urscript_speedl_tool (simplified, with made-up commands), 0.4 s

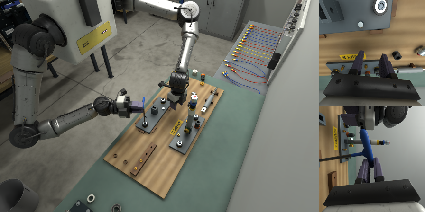R -95 676 553, 100 1 -3, 2 -98 20, 13. L 82 774 651, 0 100 0, 73 -1 69, 40. Base. Camera 865, -1 77 64, 100 1 0

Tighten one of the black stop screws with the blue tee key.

right: speedl(in_tool([0.000, -0.009, 0.000, 0.00, 0.00, 0.00]), a=5)
right: rq_move(254)
left: speedl(in_tool([0.000, 0.000, 0.000, 0.00, 0.00, 0.00]), a=5)
left: rq_move(146)
set_base([0.000, 0.000, 0.000])
